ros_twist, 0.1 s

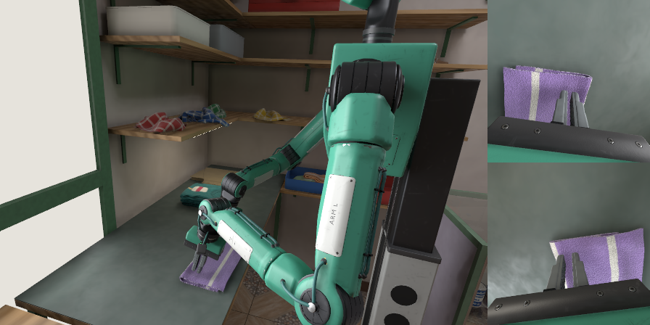R 489 14 840, 26 2 -97, -96 -7 -26, 12. L 457 225 841, 26 1 -97, 96 10 26, 6. Base. Camera 96 839 1387, 34 -90 -28, -93 -36 5

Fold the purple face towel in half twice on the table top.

right_twist: {linear: {x: -0.138, y: -0.041, z: 0.022}, angular: {x: 0.12, y: 0.24, z: 0.00}}
right_gripper: {position: 0.015}
left_twist: {linear: {x: -0.131, y: 0.022, z: 0.021}, angular: {x: -0.13, y: 0.12, z: 0.00}}
left_gripper: {position: 0.011}
cmd_vel: {linear: {x: 0.000, y: 0.000}, angular: {z: 0.00}}
